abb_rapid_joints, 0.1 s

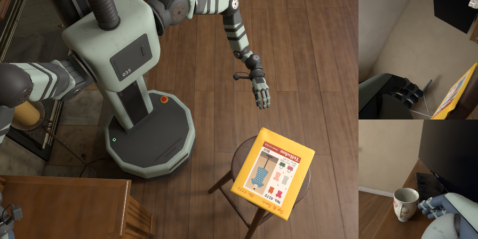R joints 153 15 -69 106 -51 5 35, 449 -547 1000, 57 30 -77, 51 -86 5, 81, tips 13 -11 103, 18 89 104, 3 90 105, -10 90 102. L joints 8 65 113 76 -50 -38 -106, 437 345 654, 65 -45 -61, -50 36 -79, 48, tips 12 -9 104, 18 -69 105, 3 -69 105, -11 -70 102. Torso joints 606. Camera 716 -238 1768, -37 24 -90, 66 74 -8
T_ROB_R: MoveAbsJ [152.8,14.7,-69.3,106.2,-51.1,4.9,34.6], vmax, fine, tool0;
T_ROB_R: g_MoveTo 80.6;
T_ROB_R: Set_thumb [12.6,-10.6,103.2];
T_ROB_R: Set_index [17.7,89.0,104.3];
T_ROB_R: Set_middle [3.3,89.6,105.3];
T_ROB_R: Set_ring [-10.5,90.1,102.3];
T_ROB_L: MoveAbsJ [7.6,65.4,113.2,75.6,-50.3,-37.9,-106.3], vmax, fine, tool0;
T_ROB_L: g_MoveTo 47.9;
T_ROB_L: Set_thumb [12.1,-8.8,104.2];
T_ROB_L: Set_index [17.8,-69.3,105.3];
T_ROB_L: Set_middle [3.4,-69.4,105.3];
T_ROB_L: Set_ring [-10.8,-69.8,102.4];
Set_torso [606.1];

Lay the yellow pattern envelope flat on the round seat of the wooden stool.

Stop;
